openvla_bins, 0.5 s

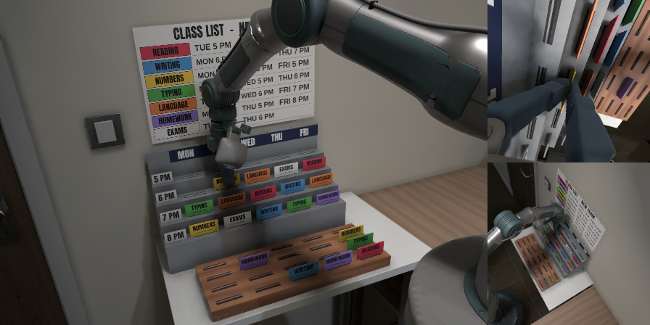R -43 47 1020, 6 90 43, 34 39 -86, 1. Camera 591, -7 -92 -39

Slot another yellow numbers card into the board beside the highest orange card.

128 128 125 128 127 128 46
